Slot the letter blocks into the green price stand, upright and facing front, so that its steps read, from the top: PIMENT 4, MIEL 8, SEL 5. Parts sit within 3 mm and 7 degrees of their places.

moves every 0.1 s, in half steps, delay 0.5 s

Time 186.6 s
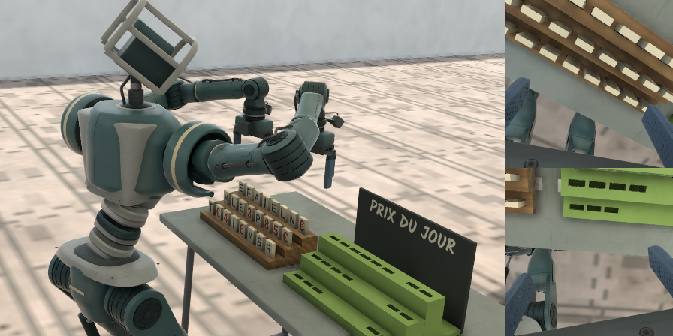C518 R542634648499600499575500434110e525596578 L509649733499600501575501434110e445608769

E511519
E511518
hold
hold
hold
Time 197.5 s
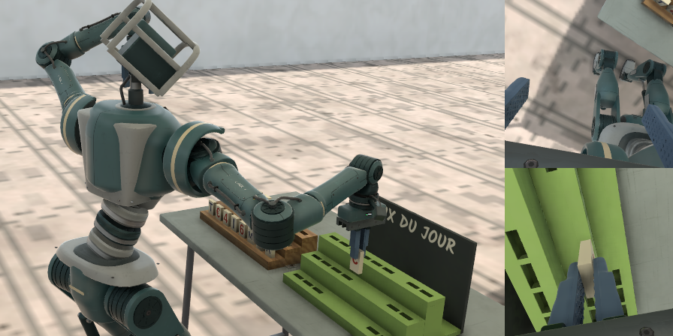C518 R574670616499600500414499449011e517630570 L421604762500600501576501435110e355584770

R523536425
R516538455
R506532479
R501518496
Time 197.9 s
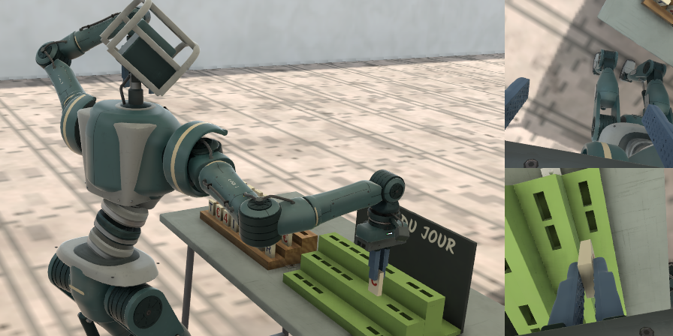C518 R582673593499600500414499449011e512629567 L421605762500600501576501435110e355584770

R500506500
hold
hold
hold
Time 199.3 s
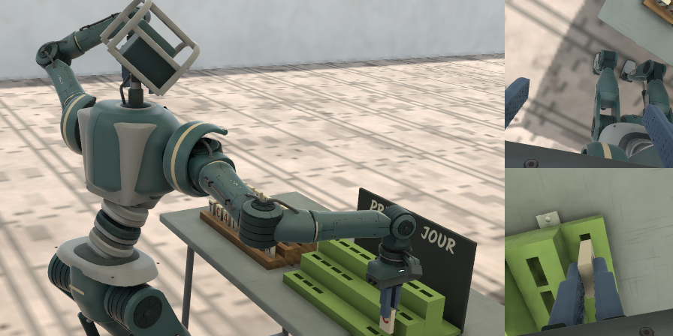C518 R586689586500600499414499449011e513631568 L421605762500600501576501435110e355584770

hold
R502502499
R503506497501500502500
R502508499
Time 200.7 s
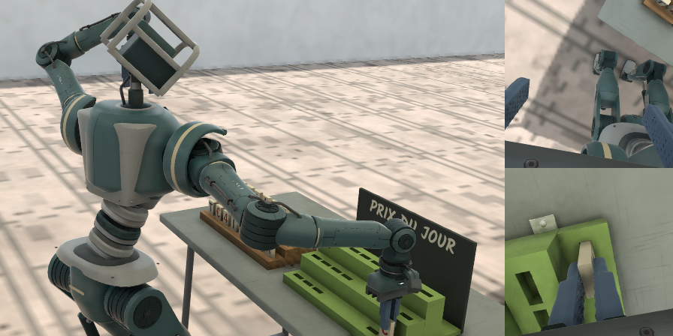C518 R587695585498600500414499449011e514631568 L421605762500600501576501435110e355584770

R500500500500500500514
hold
hold
hold
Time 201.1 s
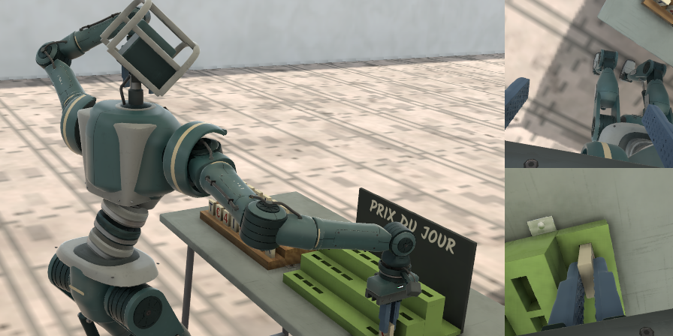C518 R587697586498600500414499449011e514631568 L421605762500600501576501435110e355584770

hold
hold
R500498500
R500494500
R499480502
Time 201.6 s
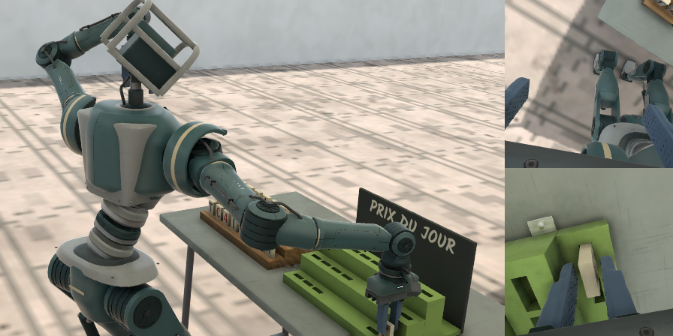C518 R587697586498600500414499449025e514631568 L421605762500600501576501435110e355584770

R499460502e496502499
R494442513
R486428533
R474432559502500501500
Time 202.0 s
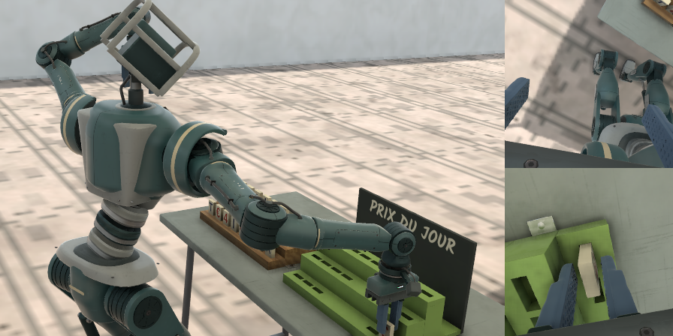C518 R587696586499600500414499449025e514631568 L421605762500600501576501435110e355584769

R463444581e498504499
R457462594
R455476601
R454486605e515498507
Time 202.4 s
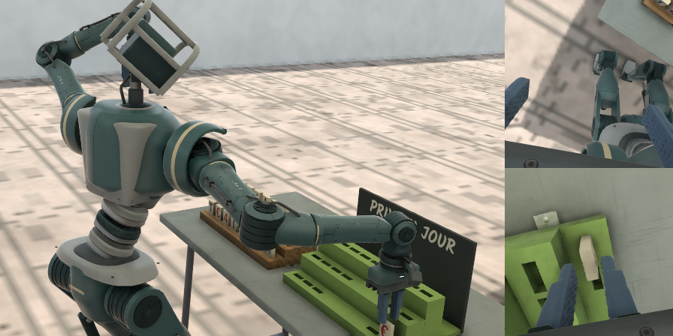C518 R586687587499600500414499449025e513630568 L421604762500600501576501434110e354584770

R452490604e522500511
R452492604e531496516
R451494606502500501500e538490520
R451494606e546486527
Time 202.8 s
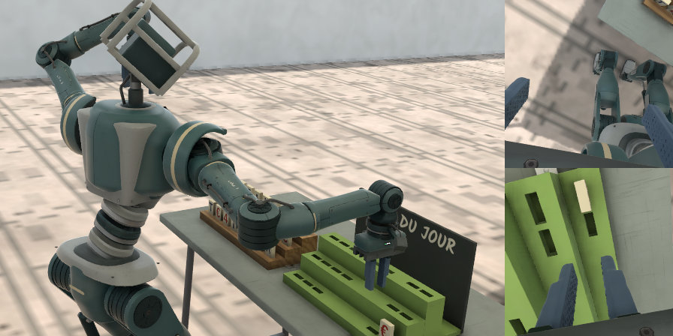C518 R578676604499600500414499449025e513630567 L421605762500600501576501435110e355584770

R452492604e553482533
R452494604e561480541
R452494604
R452492604
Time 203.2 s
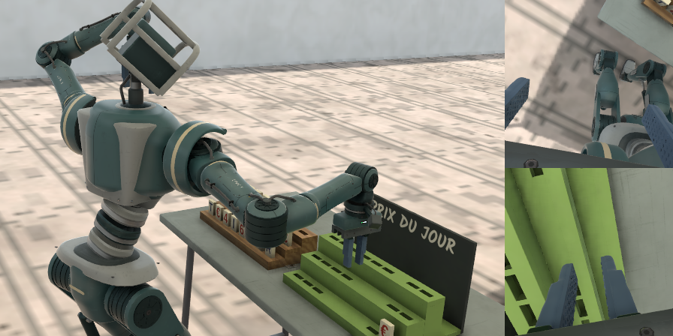C518 R567674626499600499414499449025e519629571 L421605762500600501576501435110e355584770

R449492606502500501500
R450492604
R450492604
R452492604e559458603
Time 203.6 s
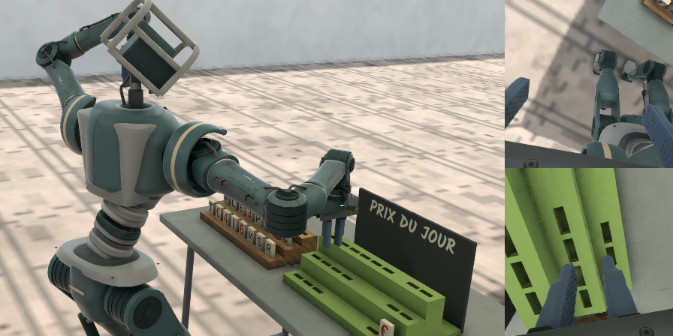C518 R557672647500600499414499449025e531624579 L421605762500600501576501435110e355585769

R452494604
R452500603
R451512600
R456528591
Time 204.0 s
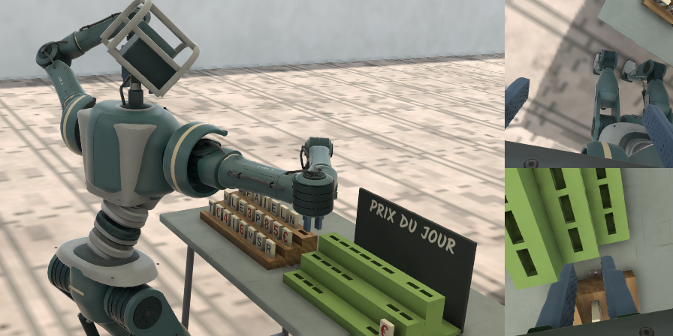C518 R546671669500600499414499449025e546618596 L421604762500600501576501435110e355584769

R462546578
R473562555
R486572531
R494568513e501524523
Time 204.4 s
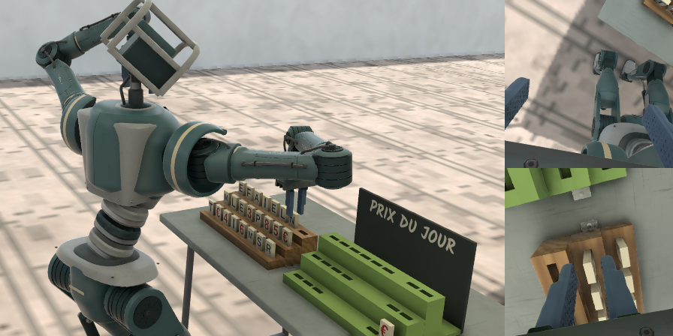C518 R536670690500600499414500449025e555611621 L421605762500600501576501435110e355584770

R499550504e500514513
R500528500
hold
hold
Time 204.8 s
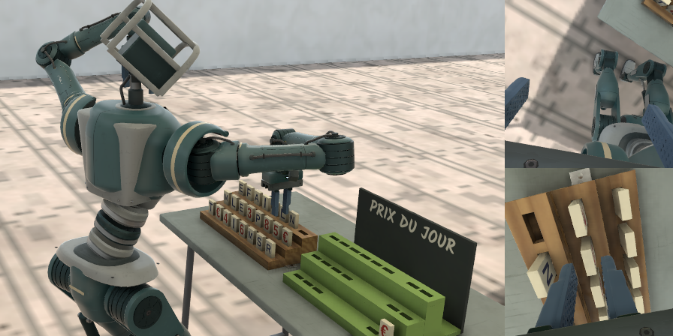C518 R529681705500600499414500449025e557614637 L420605762500600501576501435110e355584770

hold
R502500501500498500475
hold
R502500501
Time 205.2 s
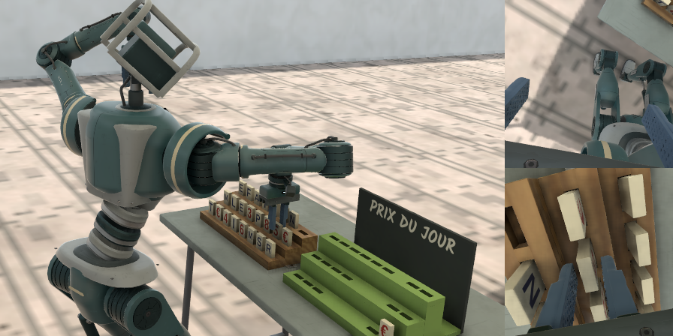C518 R529690706500600499414500449025e557616639 L421604762500600501576501434110e355585769

hold
R500496500
R500488500
R499470502
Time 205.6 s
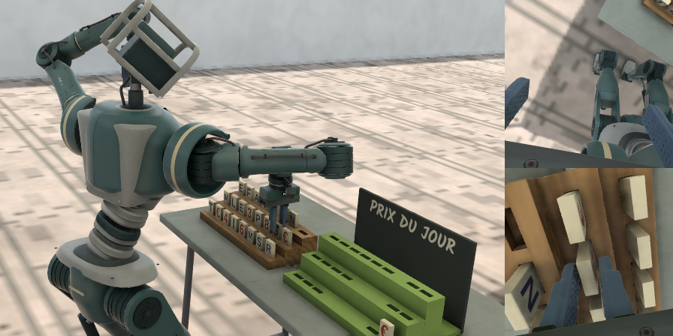C518 R529690706500600499414500448012e557616639 L421605762500600501576501435110e355585769

R502448501
R502426499
R504414493
R511426476
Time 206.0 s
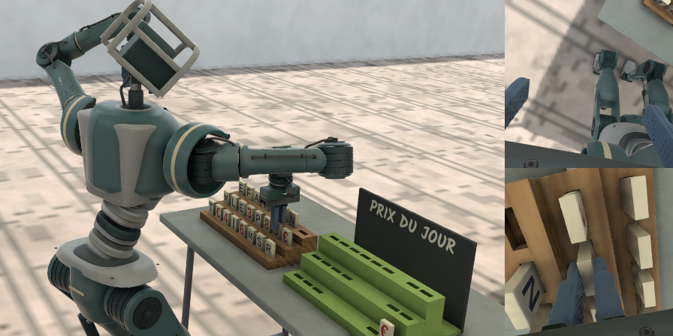C518 R529689706500600499414500448011e557616639 L421605762500600501576501435110e355585769

R522450454
R535480425e490500407
R545502405
R548512397
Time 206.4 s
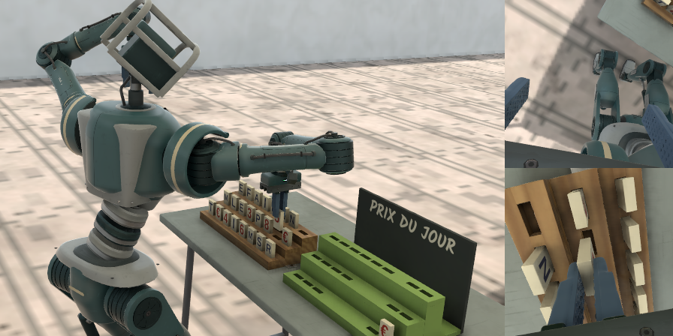C518 R529675705500600500415500448011e557610636 L421605762500600501576501435110e355585769

R548516396
R548516396
R548514396
R551514394
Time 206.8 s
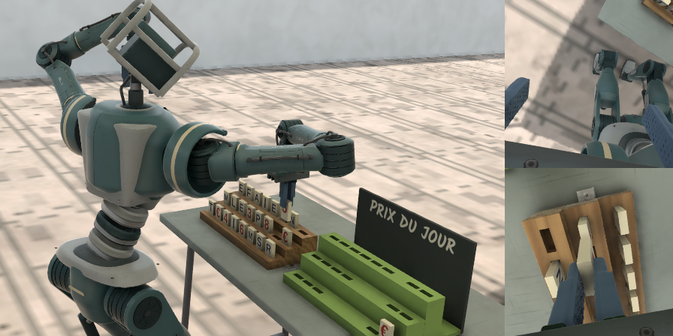C518 R536669691500600500415500448011e555610618 L421604762500600500576500434110e355584769

R549514394
R549516394
R548514396e428528434
R548514396e431530446
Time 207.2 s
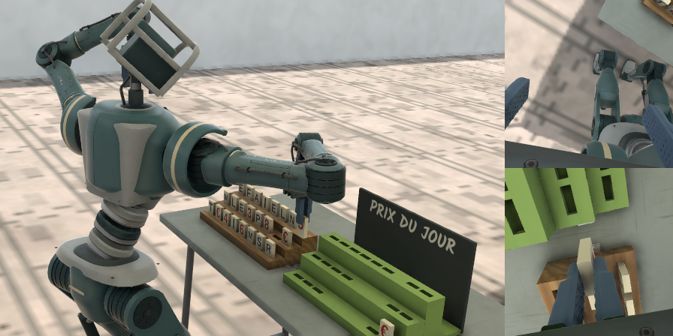C518 R546672670499600500415500448011e544618594 L421605762500600500576500435110e355584769

R548514396500500500500e437526458
R549516394e443520466
R548514396e452512473
R548514396e460508480
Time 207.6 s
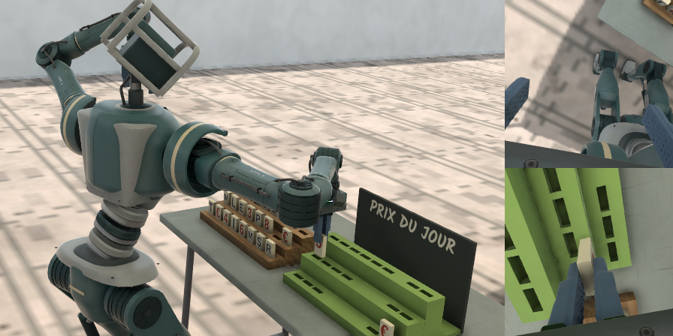C518 R556675648499600500415499448011e529625577 L421605762500600500576500435110e355584769

R546516395e467504484
R546522397498500499500e476502489
R545528399e485502493
R538536415e494504498
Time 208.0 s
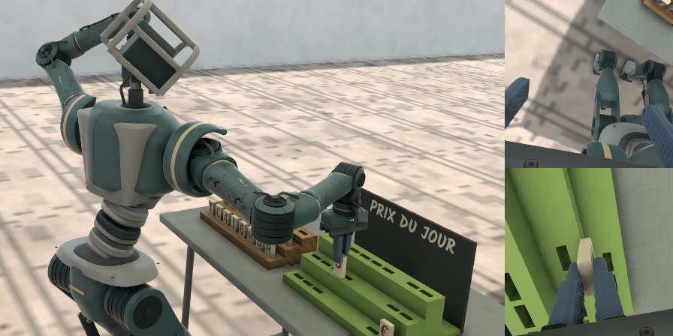C518 R566678626498600501415499448011e517629569 L421604762500600501576501435110e354584770

R530540434e498502499
R518538462e500500500
R507530483e500502500
R503516497e502502501
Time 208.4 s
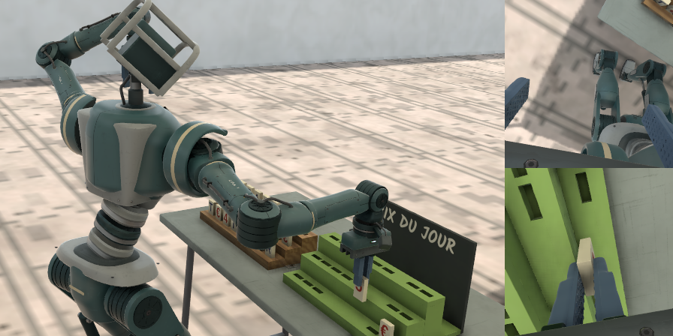C518 R576683605498600501414499448011e511630567 L421605762500600501576501435110e355584770

Re500500500
R500500500
hold
hold
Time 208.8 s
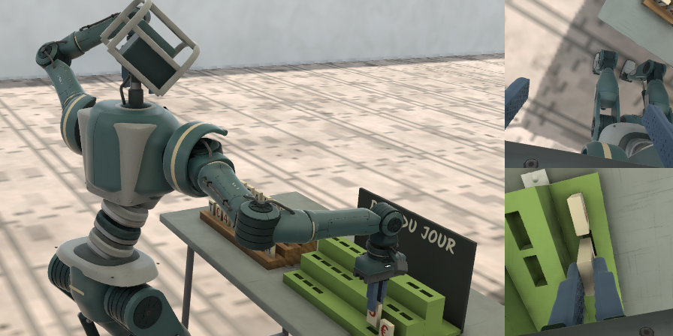C518 R581691595498600501414499448011e511630567 L421605762500600501576501435110e355584770

R500504500
R499506498
R499508498
R499510498
R500512500
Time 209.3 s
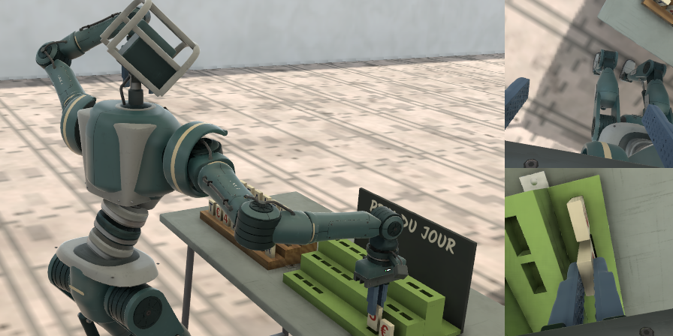C518 R581691595498600501414499448011e511630567 L421605762500600501576501435110e355584769

R500512500
R500512500
R500510500
R500510500
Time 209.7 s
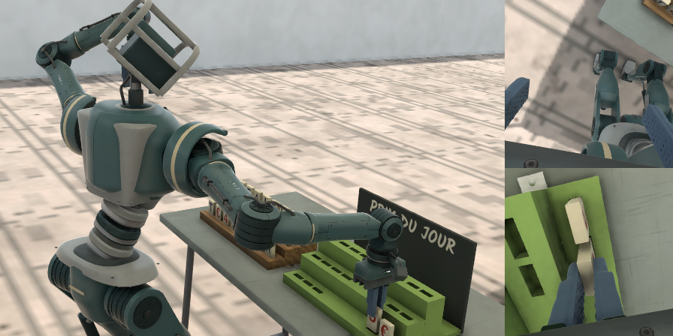C518 R581693595498600501414499448011e511630567 L421605762500600501576501435110e355584769

R500510500
hold
R500502500
hold
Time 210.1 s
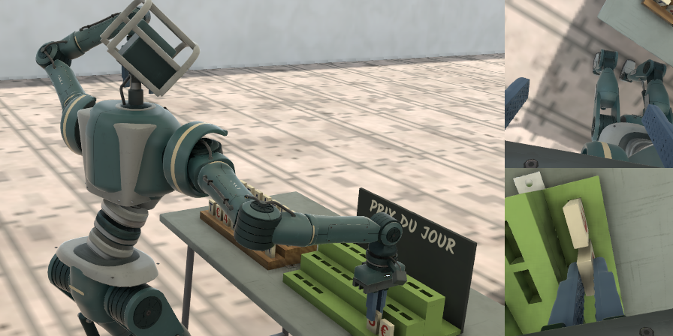C518 R581695595498600501414499448011e512630567 L421605762500600501576501435110e355584769

hold
R500502500500500500514
hold
hold
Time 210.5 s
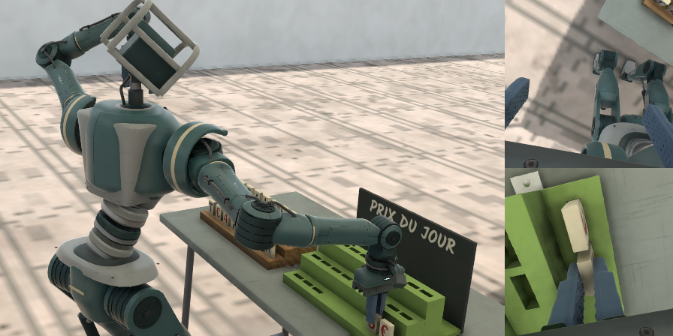C518 R581697595498600501414499448011e512630567 L420605762500600501576501435110e355584769

hold
R500498500
R500494500
R499480502e496502499
R499458504e496502499
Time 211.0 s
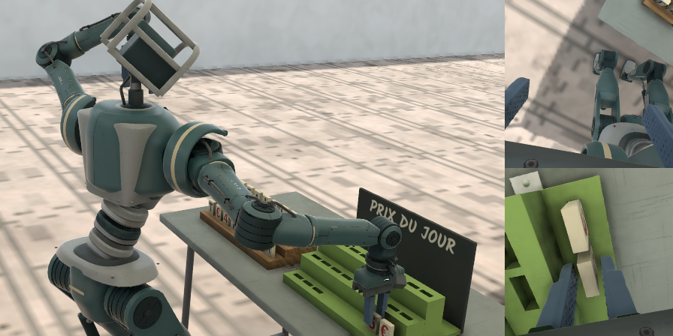C518 R581697595498600501414499448025e512630567 L421605762500600501576501435110e355584769

R495438515e498500499
R487426536e502498501
R479428563
R471442587
R465462602
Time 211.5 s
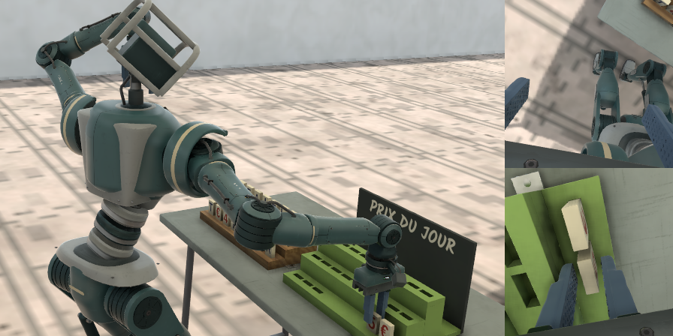C518 R580694595498600501414499448025e511630567 L421604762500600501576501434110e355584770

R463476608e533498516
R462482612
R464486610
R462490612
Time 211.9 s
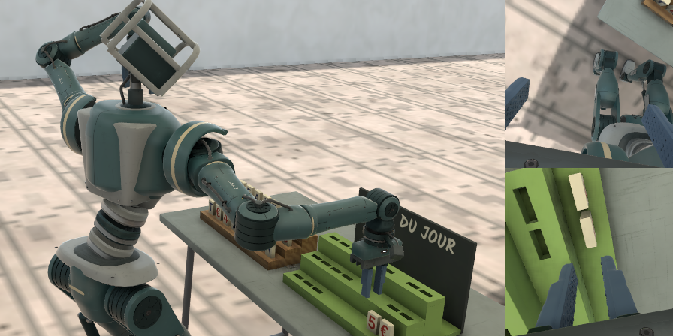C518 R577679604499600501414499448025e512629567 L421605762500600501576501435110e355584770

R460492611
R459490613502500501500
R460488611
R462488612
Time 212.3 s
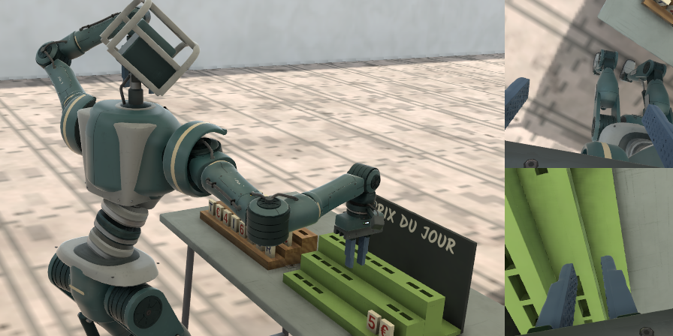C518 R569674627499600500415499448025e521627572 L421604762500600501576501435110e355584770

R462490612
R460490611
R460488611e557468595
R461488609e551466601
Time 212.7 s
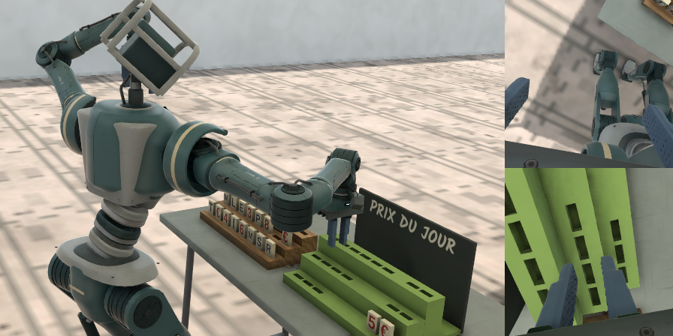C518 R561672649499600500415499448025e534622582 L421605762500600501576501435110e355584770

R463488610e543466607
R461490609e534470617
R461490609
R462490612
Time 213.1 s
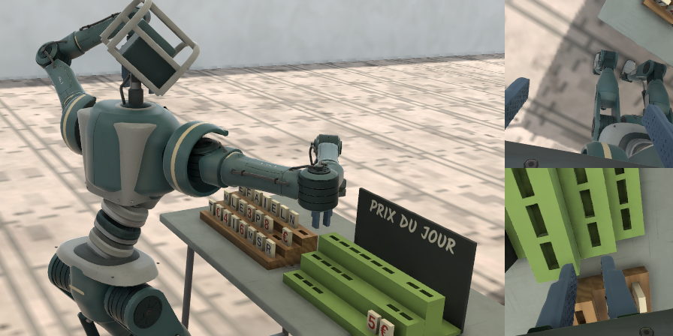C518 R552669673499600499415499448025e548616600 L421605762500600501576501435110e355584770

R461492609
R464508600500500500500
R471534583
R481558557
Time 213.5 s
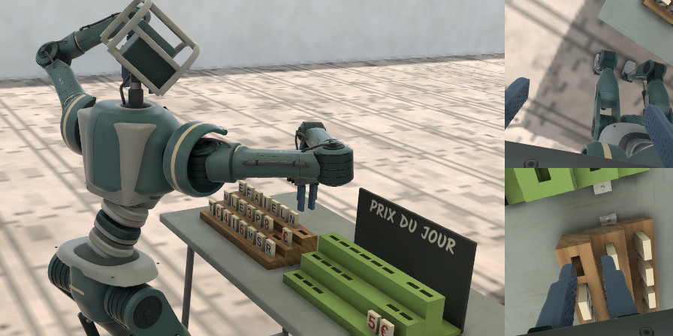C518 R544667695500600499414499448025e556609624 L421605762500600501576501435110e355584769

R489574530e497524537
R497570511
R499552504
R500530500
